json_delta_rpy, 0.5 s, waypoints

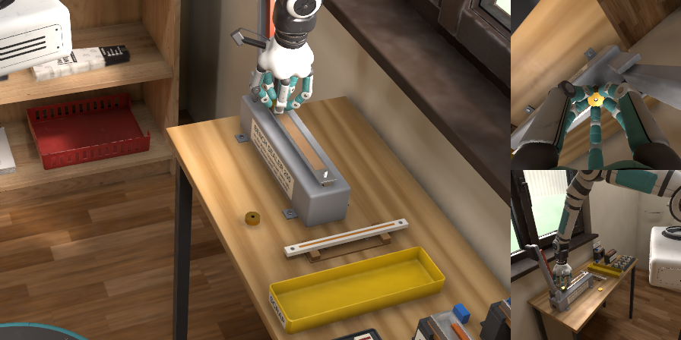R 619 -44 113, 3 13 -99, 95 -32 -1, 24, tips 0 -19 147, 19 -5 147, 12 17 147, -13 16 147, -19 -7 148. Base. Camera -294 -1063 1051, 50 59 -63, 80 -60 7

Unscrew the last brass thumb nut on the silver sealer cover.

{"arm": {"position": {"x": -0.1, "y": 0.0, "z": -0.4}, "rotation": {"roll": -5.4, "pitch": -5.9, "yaw": 59.3}, "grip": 0.00, "thumb": {"thumb_x": 0.0, "thumb_y": 13.5, "thumb_z": -8.5}, "index": {"index_x": -20.5, "index_y": 5.6, "index_z": -13.0}, "middle": {"middle_x": -12.3, "middle_y": -16.3, "middle_z": -12.0}, "ring": {"ring_x": 13.2, "ring_y": -17.6, "ring_z": -13.5}, "little": {"little_x": 22.8, "little_y": 8.2, "little_z": -15.3}}, "base": {"forward": 0.4, "left": -1.0, "turn_left": 0.0}}
